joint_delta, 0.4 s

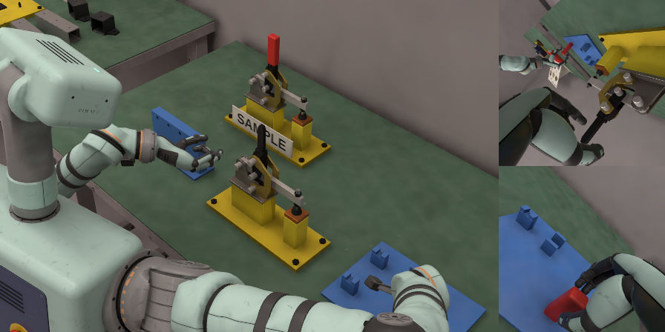R joints 58 114 -80 116 72 -26 63, 426 -485 75, 2 9 -100, 98 -21 0, 36, tips 13 14 105, 17 63 105, 3 63 105. L joints 37 23 -29 136 46 -73 -57, 466 -2 221, 97 -22 -9, 23 95 21, 19, tips 13 -17 104, 13 -62 105, 6 -36 62. Torso joints 217. Base. Camera -344 -616 1034, 64 41 -65, 55 -84 1

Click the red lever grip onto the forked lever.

R492489494497456507535486t499507500i500492500m500492500 L500500500500500500500501t500500500i500500500m500500500 B500500500
